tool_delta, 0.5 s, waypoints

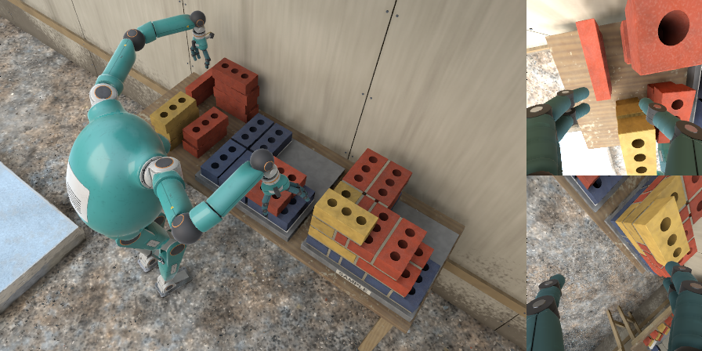R 119 1237 799, 36 93 -3, 91 -35 23, 126, tips 0 -75 146, 12 74 147, -12 74 147. L -253 1414 1737, 0 100 -1, 64 -1 -76, 65, tips 0 42 146, 12 -40 146, -12 -40 146. Base. Camera 1704, 3 80 59, 100 -4 0

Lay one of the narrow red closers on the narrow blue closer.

L522448532501501475501t500500500i500500500m500500500 B500500500
